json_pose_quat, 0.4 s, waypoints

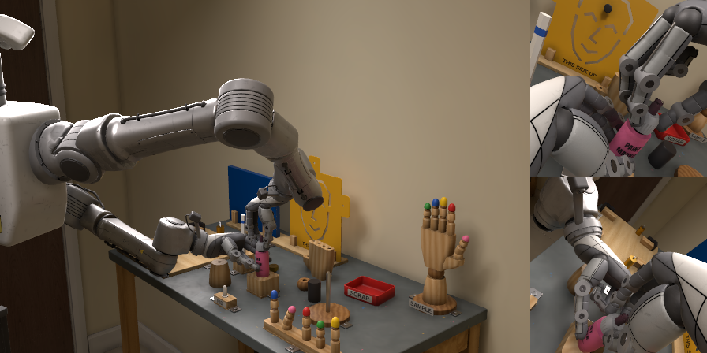R 421 -458 950, 1 0 -100, 40 92 1, 17, tips 16 33 134, 27 65 136, 6 66 135, -11 46 60. L 423 -454 893, -7 -90 -43, -100 8 0, 24, tips 15 -29 134, 25 -70 135, 6 -70 135, -11 -47 60. Base. Camera -908 -1233 1521, 84 48 -25, 49 -87 -2
{"right": {"position": [0.421, -0.458, 0.950], "rotation": [0.004, 0.206, 0.979, 0.002], "gripper": 0.017, "thumb": [0.016, 0.033, 0.134], "index": [0.027, 0.065, 0.136], "middle": [0.006, 0.066, 0.135], "ring": [-0.011, 0.046, 0.060]}, "left": {"position": [0.423, -0.454, 0.893], "rotation": [0.393, 0.572, -0.620, 0.364], "gripper": 0.024, "thumb": [0.015, -0.029, 0.134], "index": [0.025, -0.070, 0.135], "middle": [0.006, -0.070, 0.135], "ring": [-0.011, -0.047, 0.060]}, "base": [0.000, 0.000, 0.000]}

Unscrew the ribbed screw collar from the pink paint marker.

{"right": {"position": [0.421, -0.458, 0.951], "rotation": [0.004, -0.243, 0.970, -0.001], "gripper": 0.002, "thumb": [0.017, 0.056, 0.126], "index": [0.023, 0.053, 0.131], "middle": [0.006, 0.056, 0.131]}, "left": {"position": [0.423, -0.455, 0.893], "rotation": [0.394, 0.572, -0.620, 0.364], "gripper": 0.010, "thumb": [0.014, -0.073, 0.113], "index": [0.022, -0.045, 0.125], "middle": [0.005, -0.048, 0.126]}}
